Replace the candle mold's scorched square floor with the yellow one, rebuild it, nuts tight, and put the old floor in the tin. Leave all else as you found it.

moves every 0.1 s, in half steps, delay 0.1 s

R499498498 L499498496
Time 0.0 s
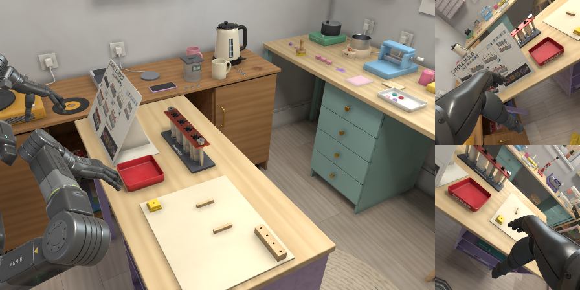C536 R409684447500600500586500551096t515488623i521606624m504606625r487607622l472604602e428645366 L349667525500600500414500449096t515512623i521394624m504394625r487393622l472396602e278671542

hold
Li501500500r500511501l500502501
Li502500500m501500500r500542494l502524507
Lm502500500r502564467l506554496
Li502500500r503552448l507562468
Lr502523454l504539454
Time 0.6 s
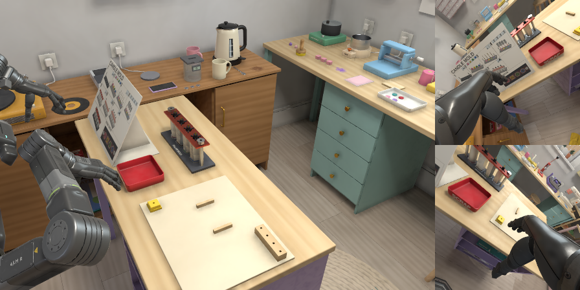C536 R409684447500600500586500551096t515488623i521606624m504606625r487607622l472604602e428645366 L349667525500600500414500449096t515512623i523395624m505394625r488436614l474422609e278671542

Lr501504475l502512462
hold
Lr500500498
Lr500500498l500500498
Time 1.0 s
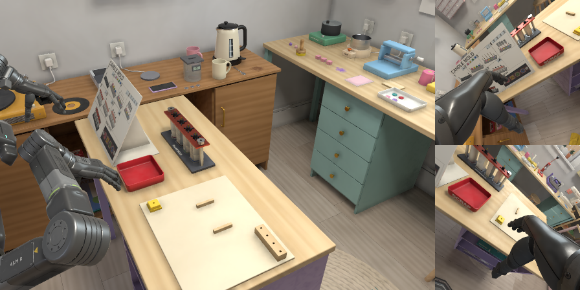C536 R409684447500600500586500551096t515488623i521606624m504606625r487607622l472604602e428645366 L349667525500600500414500449096t515512623i524395624m506394625r490460568l479461562e278671542

Ri501500500r500489501l500498501
Ri502500500m501500500r500458494l502476507 Lr500500499
Rm502500500r502436467l506446496
Rm502500500r503448447l507438468
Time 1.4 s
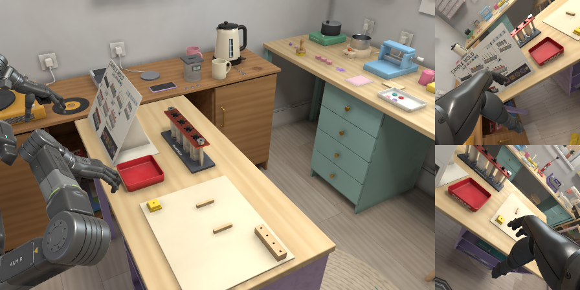C536 R409684447500600500586500551096t515488623i522605624m504606625r487579621l473590608e428645366 L349667525500600500414500449096t515512623i524395624m506394625r490460566l478461560e278671542

Ri501500500r502475456l504461454
Rl502488462
hold
Rr500501495l501501494
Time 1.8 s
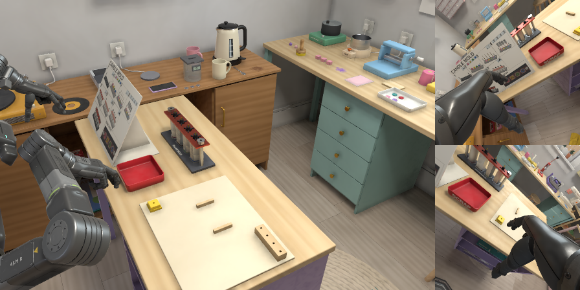C536 R409684447500600500586500551096t515488623i524605624m506606625r490539571l478539563e428645366 L349667525500600500414500449096t515512623i524395624m506394625r490460566l478461560e278671542

Rr500500498l500500498 B500498500
Rr500500498 B501492500
Rr500500498 B502484499
Rr500500498 B504476498
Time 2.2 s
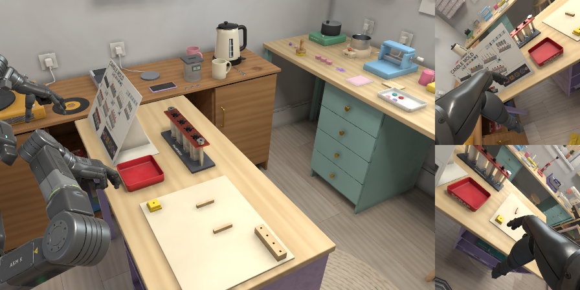C536 R409684445500600500586500551096t515488623i524605624m506606625r490539568l478539560e429645365 L350667524500600499414500448096t515512623i524395624m506394625r490460566l478461560e279671541

Rr500501499 B505469498
Rr500501499 B505462498
B506456498
B507450497
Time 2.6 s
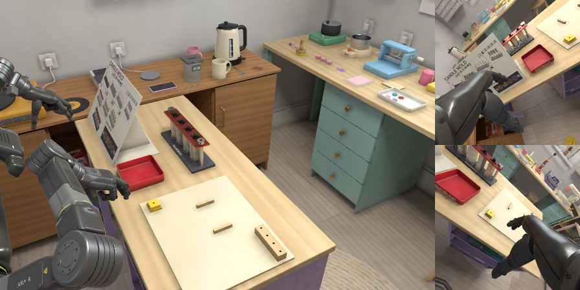C536 R419684433500600500586500551096t515488623i524605624m506606625r490540566l478539560e437645354 L360667512500600499414500449096t515512623i524395624m506394625r490460566l478461560e288670531

B508445496
B508439496
B509437497
B510433496
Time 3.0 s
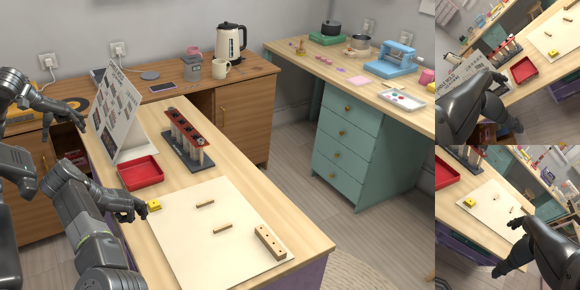C536 R435684412500600500587500550096t515488623i524605624m506606625r490540566l478539560e451645334 L377667491500600500413500450096t515512623i524395624m506394625r490460566l478461560e304671513

L499496498 B510431496
B509430496
B509431496
B509432496
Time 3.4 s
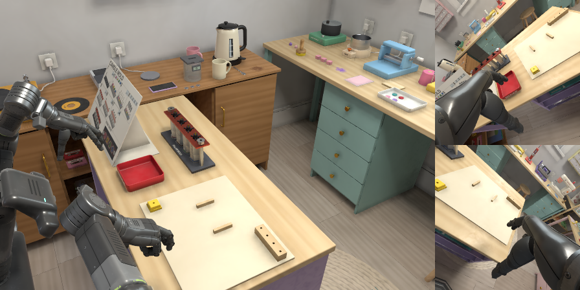C536 R455684386500600500587500549096t515488623i524605624m506606625r490540566l478539560e469645308 L398667466500600500413500451096t515512623i524395624m506394625r490460566l478461560e325671489

B510432496
B509435496
B509437496
R499498496 B508441497
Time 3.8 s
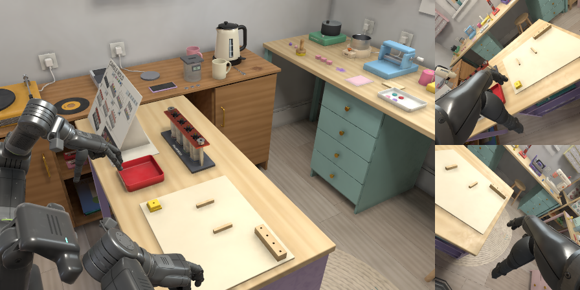C536 R473684362500600500588500548096t515488623i524605624m506606625r490540566l478539560e487645283 L417667443500600500412500452096t515512623i524395624m506394625r490460566l478461560e344671465

B508446497
B507452497
B506458497
B505464498
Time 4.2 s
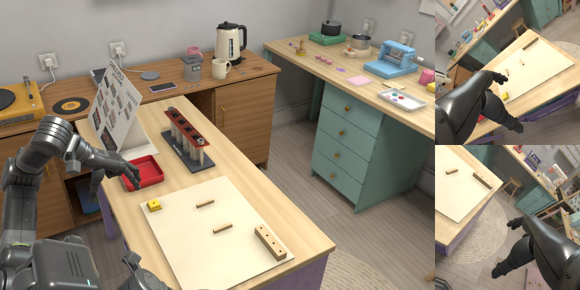C536 R487684342500600500588500547096t515488623i524605624m506606625r490540566l478539560e501645263 L432667423500600500412500453096t515512623i524395624m506394625r490460566l478461560e360671446

B504471498
B503479499
B502487499
hold
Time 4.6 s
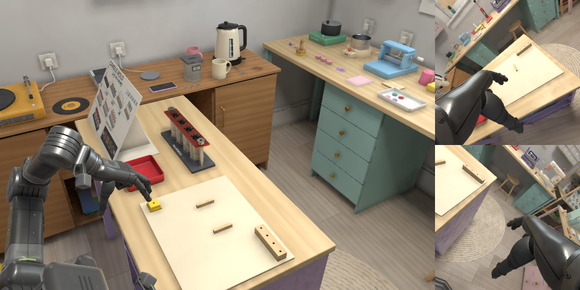C536 R495684331500600500589500546096t515488623i524605624m506606625r490540566l478539560e509645250 L440666413500600500412500453096t515512623i524395624m506394625r490460566l478461560e369671434

B502497503
B505494508
B509488513
B512482518
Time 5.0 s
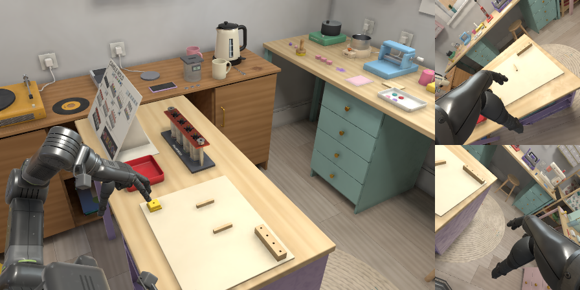C536 R495684333500600500588500548096t515488623i524605624m506606625r490540566l478539560e511645251 L439667414500600499412500452096t515512623i524395624m506394625r490460566l478461560e369671434

B516476525
B520471530
B524468534
B527464539
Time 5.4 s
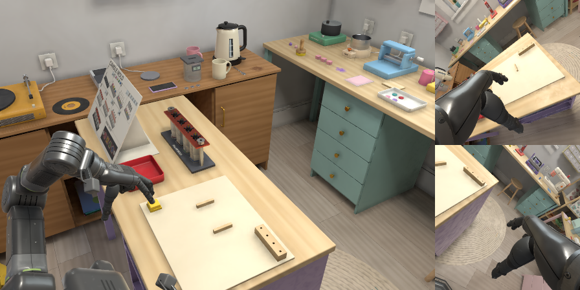C536 R506684335500600500583500556096t515488623i524605624m506606625r490540566l478539560e530645255 L442667410500600500417500444096t515512623i524395624m506394625r490460566l478461560e371671424

B530460544
B533456548
B536453551
B538450554
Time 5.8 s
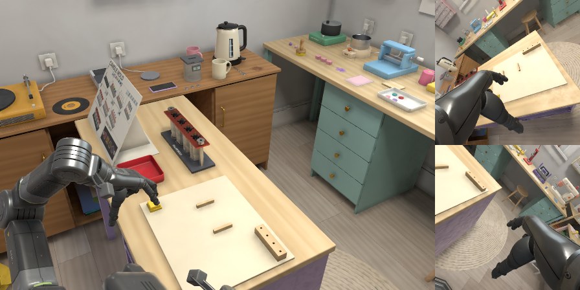C536 R521684341500600500574500567096t515488623i524605624m506606625r490540566l478539560e556645266 L447667407500600500426500433096t515512623i524395624m506394625r490460566l478461560e374671410

B540448557
B542446560
B543444562
B544443563
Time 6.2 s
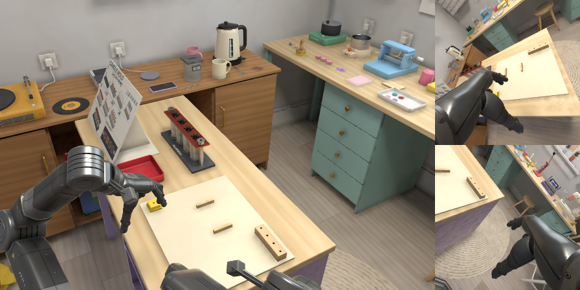C536 R538684353500600500561500579096t515488623i524605624m506606625r490540566l478539560e585645285 L453667404500600500439500421096t515512623i524395624m506394625r490460566l478461560e381671394

B545442563
B545442563
B545443563
B544444562
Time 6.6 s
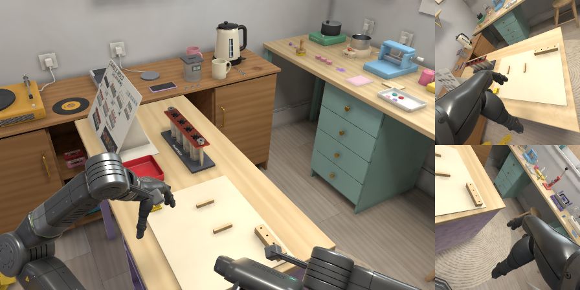C536 R552684366500600500547500588096t515488623i524605624m506606625r490540566l478539560e607645303 L460667402500600500453500411096t515512623i524395624m506394625r490460566l478461560e389671381

B542446560
B541447558
B540450557
B538452554
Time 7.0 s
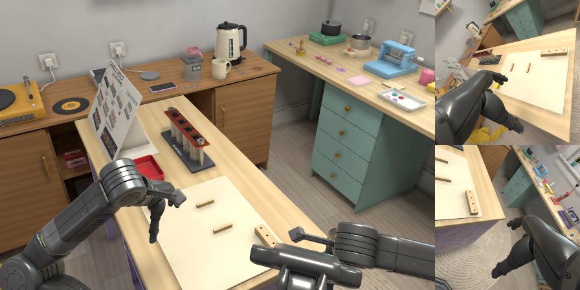C536 R562682380501600501530499596096t515488623i524605624m506606625r490540566l478539560e630645331 L465666398501600501471501404096t515512623i524395624m506394625r490460566l478461560e402670368

B535454548
B532457544
B529461542
B525466537
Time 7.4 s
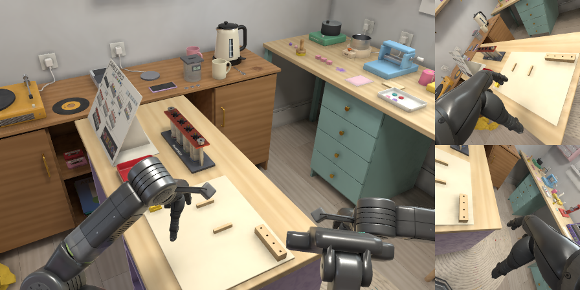C536 R572684397500600500516500599096t515488623i524605624m506606625r490540566l478539560e645646358 L474666402500600499485499401096t515512623i524395624m506394625r490460566l478461560e414671360

B521471533
B517476527
B514480522
B510485516
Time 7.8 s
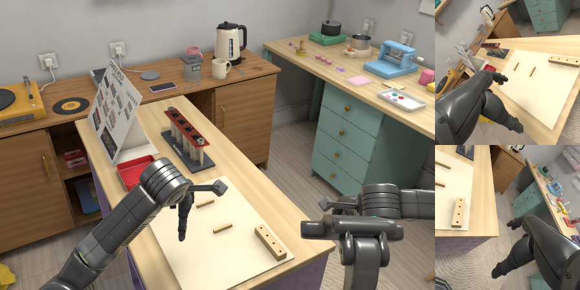C536 R576684407500600500505500600096t515488623i524605624m506606625r490540566l478539560e653646380 L477666402500600500495500400096t515512623i524395624m506394625r490460566l478461560e424671354

B506490510
hold
B502497502
B503493504
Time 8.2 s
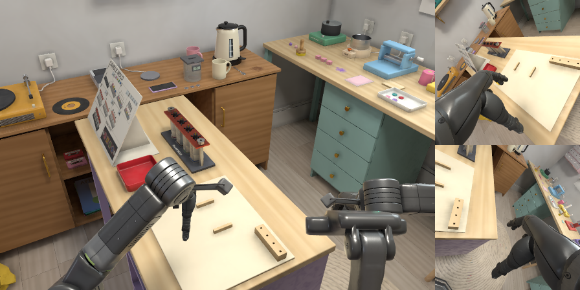C536 R576684409500600500504500600096t515488623i524605624m506606625r490540566l478539560e655646383 L478666401500600500497500400096t515512623i524395624m506394625r490460566l478461560e426671353

B505486508
B508479511
B511472513
B513466517
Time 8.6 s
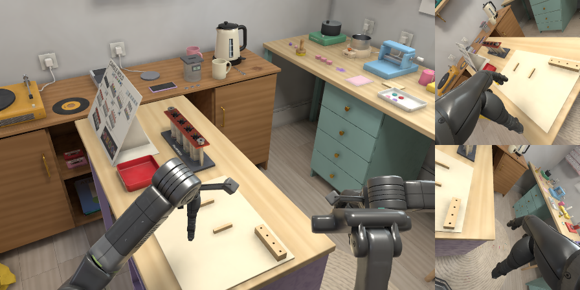C536 R582684413500600500500500600096t515488623i524605624m506606625r490540566l478539560e661646389 L484666402500600500500500400096t515512623i524395624m506394625r490460566l478461560e433670352

B515461520
B518456523
B519452525
B521448527
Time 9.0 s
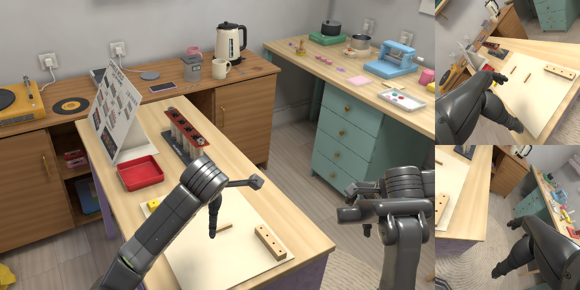C536 R591684420500600500495500600096t515488623i524605624m506606625r490540566l478539560e670646399 L494666404500600500506500400096t515512623i524395624m506394625r490460566l478461560e444670351

B523443529
B524441530
B525438531
B526436533
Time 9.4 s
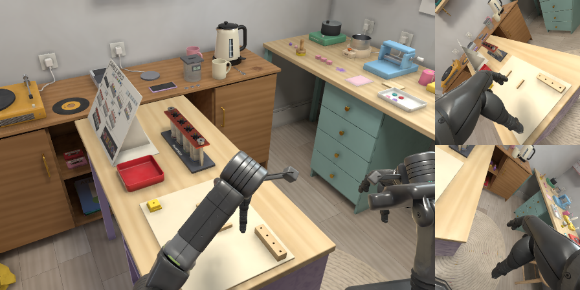C536 R606684432500600500486500599096t515488623i524605624m506606625r490540566l478539560e686646418 L511666408500600500514500401096t515512623i524395624m506394625r490460566l478461560e465671350

B527434534
B528433535
B528433535
B528434533
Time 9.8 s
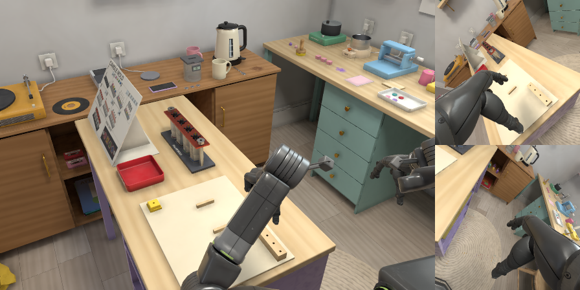C536 R622684449500600500475500597096t515488623i524605624m506606625r490540566l478539560e702646441 L530666414500600500525500403096t515512623i524395624m506394625r490460566l478461560e489671351

B528435532
B526437532
B524439532
B523441531
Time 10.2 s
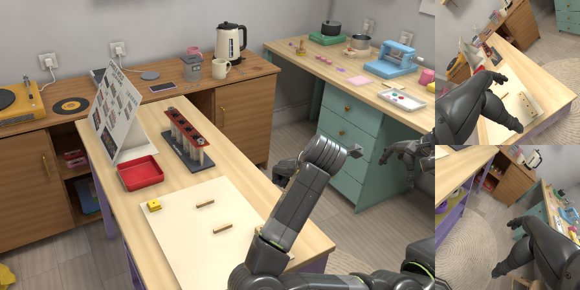C536 R636684467500600500465500594096t515488623i524605624m506606625r490540566l478539560e717645473 L549666423500600500535500406096t515512623i524395624m506394625r490460566l478461560e518672356

B521446528
B520449526
B518454524
B516459522
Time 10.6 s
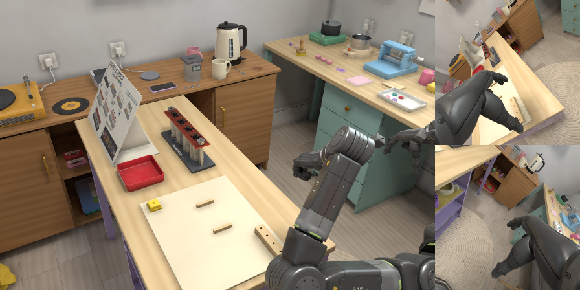C536 R646684482500600500457500590096t515488623i524605624m506606625r490540566l478539560e726645494 L562666430500600500543500410096t515512623i524395624m506394625r490460566l478461560e537672361

B514464519
B512469516
B509476512
B507482509
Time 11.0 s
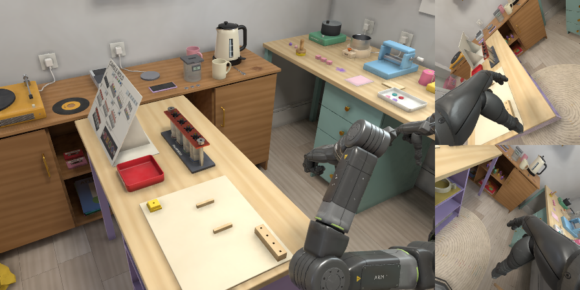C536 R651684491500600500453500588096t515488623i524605624m506606625r490540566l478539560e730645507 L570666435500600500547500412096t515512623i524395624m506394625r490460566l478461560e548672365

B505488506
hold
hold
hold
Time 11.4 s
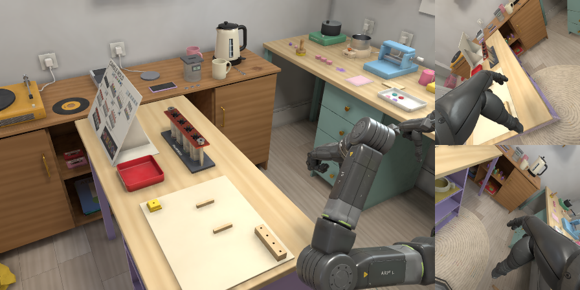C536 R652684493500600500452500588096t515488623i524605624m506606625r490540566l478539560e731645510 L571666436500600500548500412096t515512623i524395624m506394625r490460566l478461560e550672366

hold
hold
hold
hold
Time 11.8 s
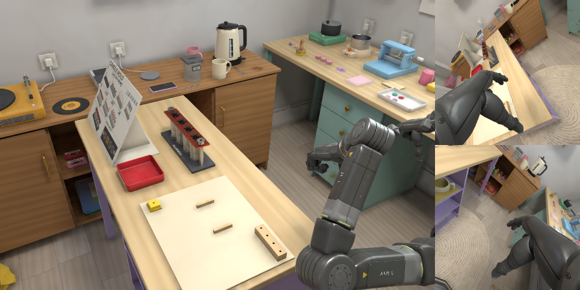C536 R652684493500600500452500588096t515488623i524605624m506606625r490540566l478539560e731645510 L571666436500600500548500412096t515512623i524395624m506394625r490460566l478461560e550672366

R490498509500490500500
R482494517500478500500
R471486530500464500500
R462480537500452500500
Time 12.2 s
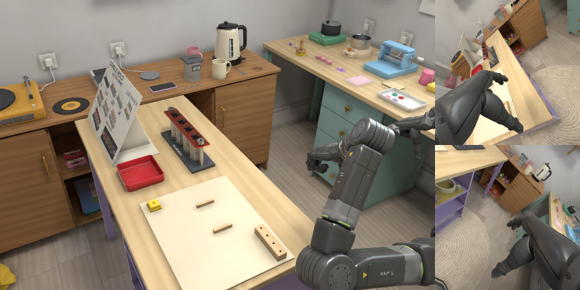C536 R649683495500600500443500582096t515488623i524605624m506606625r490540566l478539560e731647511 L571666436500600500548500412096t515512623i524395624m506394625r490460566l478461560e550672366

R466482534500456500500
R475490523500470500500
R487496512500484500500
hold
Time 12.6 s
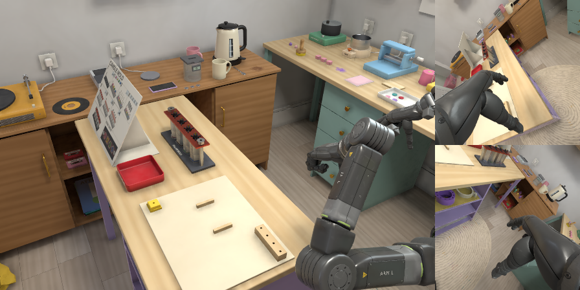C536 R644679501500600500423500563096t515488623i524605624m506606625r490540566l478539560e732653514 L571666436500600500548500412096t515512623i524395624m506394625r490460566l478461560e550672366

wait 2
R496502501
hold
B502500501
B507498503
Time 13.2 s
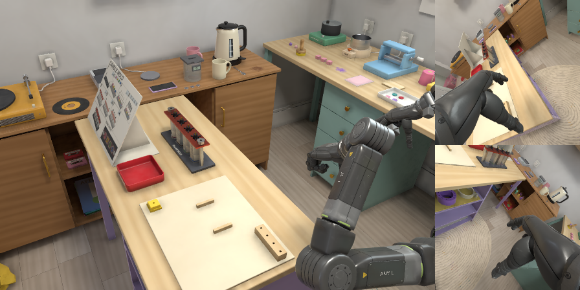C536 R644679501500600500422500563096t515488623i524605624m506606625r490540566l478539560e732653515 L571666436500600500548500412096t515512623i524395624m506394625r490460566l478461560e550672366

B514496506
B522493509
B529491513
B536489516
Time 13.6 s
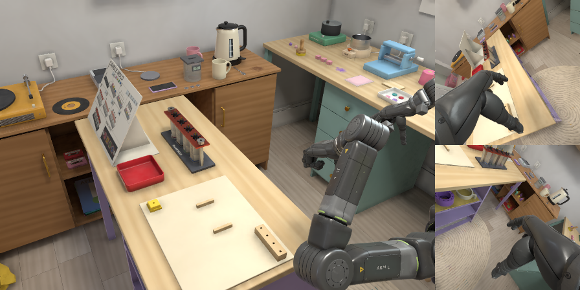C536 R639679509500600500421500561096t515488623i524605624m506606625r490540566l478539560e726653525 L568666442500600500551500414096t515512623i524395624m506394625r490460566l478461560e549672371

B542488519
B547487521
B553486523
B557485525
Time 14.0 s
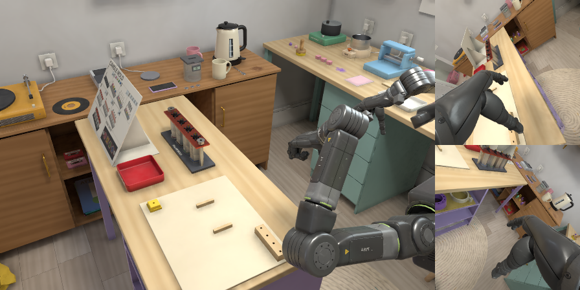C536 R627679524501600500418501557096t515488623i524605624m506606625r490540566l478539560e718653541 L560667453501600500555499417096t515512623i524395624m506394625r490460566l478461560e547672380

B560483526
B562482528
B565481529
B565481529
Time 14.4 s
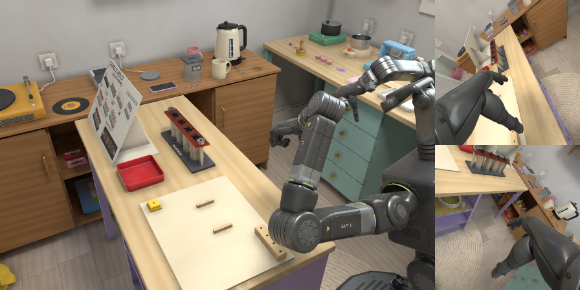C536 R608679548500600500413500549096t515488623i524605624m506606625r490540566l478539560e694653576 L547666471500600500563500422096t515512623i524395624m506394625r490460566l478461560e540671399

B565482528
B564482528
B562482528
B560483527
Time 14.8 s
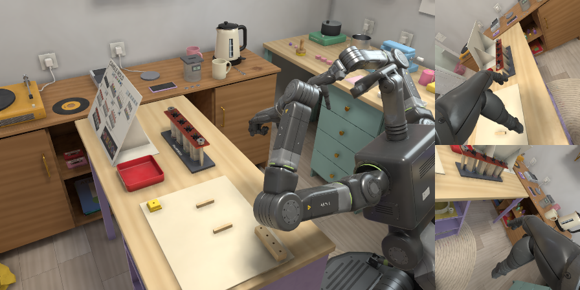C536 R587679569500600500409500541096t515488623i524605624m506606625r490540566l478539560e671653604 L534666487500600500569500428096t515512623i524395624m506394625r490460566l478461560e533671414

B557484525
B552485523
B547487521
B541488518
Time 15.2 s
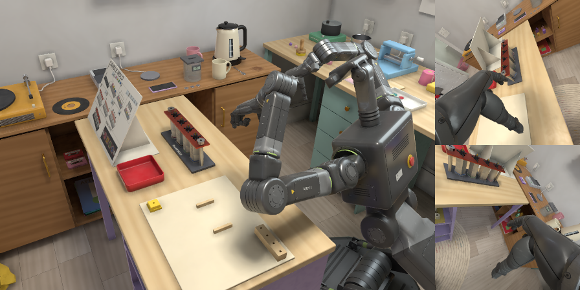C536 R571679583501600500406501535096t515488623i524605624m506606625r490540566l478539560e655653622 L523666498501600500574499432096t515512623i524395624m506394625r490460566l478461560e528671424

B535490515
B529492513
B522494510
B514495507
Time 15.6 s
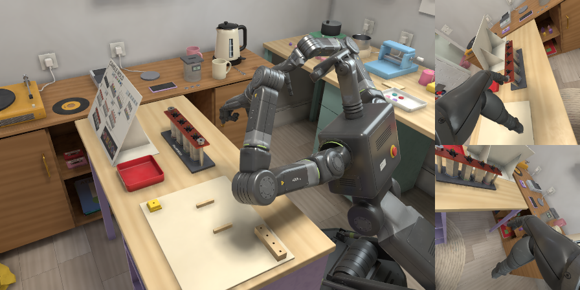C536 R558679593500600500405500530096t515488623i524605624m506606625r490540566l478539560e638653637 L514666506500600500577500436096t515512623i524395624m506394625r490460566l478461560e522671433

B507497503
B504498505
B507495513
B514490526
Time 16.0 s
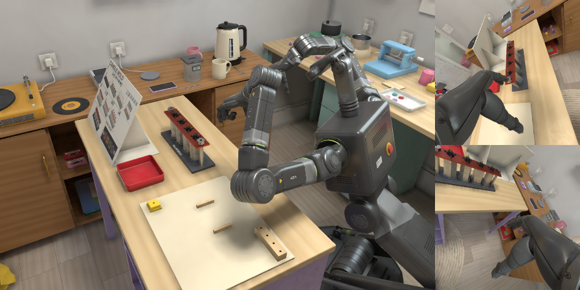C536 R556678594500600500404500529096t515488623i524605624m506606625r490540566l478539560e635653639 L514666506500600500578500437096t515512623i524395624m506394625r490460566l478461560e521671434

B521485538
B528481549
B534478558
B537476565
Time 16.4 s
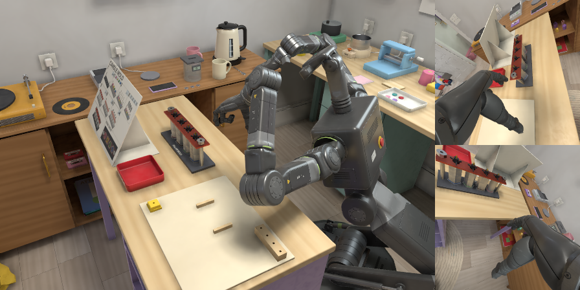C536 R542679595500600500401500517096t515488623i524605624m506606625r490540566l478539560e618653648 L511666502500600500585500447096t515512623i524395624m506394625r490460566l478461560e527671431

B540474572
B543472576
B543472576
B543473575
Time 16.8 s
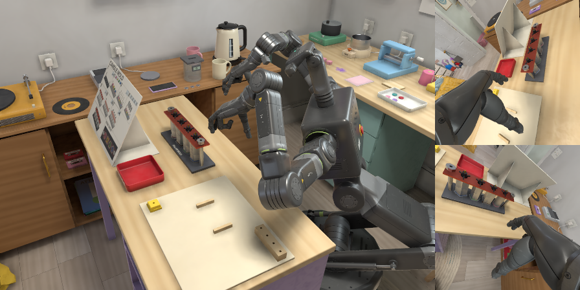C536 R515679590500600500400500492096t515488623i524605624m506606625r490540566l478539560e572653661 L508666493500600500595500470096t515512623i524395624m506394625r490460566l478461560e542671428

B541474571
B538475567
B534478561
B529481552
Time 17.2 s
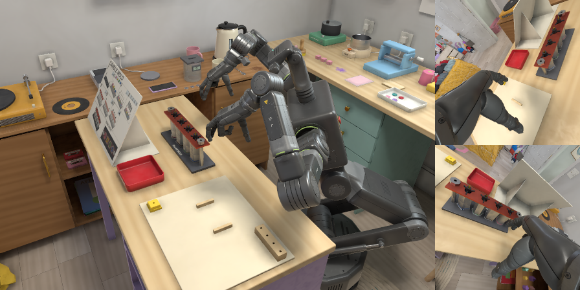C536 R496679583500600500403501474096t515488623i524605624m506606625r490540566l478539560e543653663 L507666486500600500599500488096t515512623i524395624m506394625r490460566l478461560e551671428

B523484542
B517488530
B510493518
B504497508
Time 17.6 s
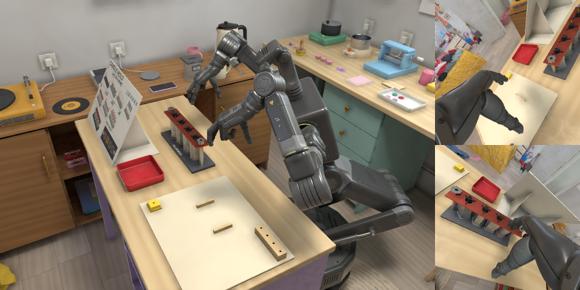C536 R486679577500600500407500463096t515488623i524605624m506606625r490540566l478539560e520653661 L508666482500600500600500500096t515512623i524395624m506394625r490460566l478461560e559671429

B501493510
B503483523
B506471539
B508460552
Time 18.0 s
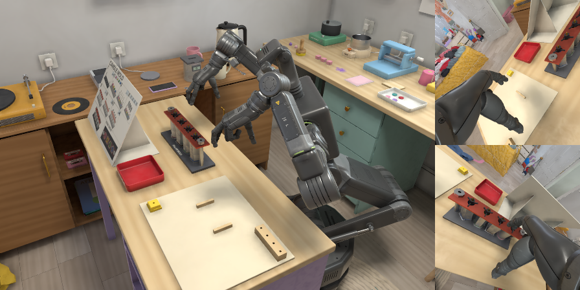C536 R485678575500600500409500458096t515488623i524605624m506606625r490540566l478539560e514653661 L512666481500600500600500505096t515512623i524395624m506394625r490460566l478461560e563671431

B510452561
B512447568
B513446572
B512447572
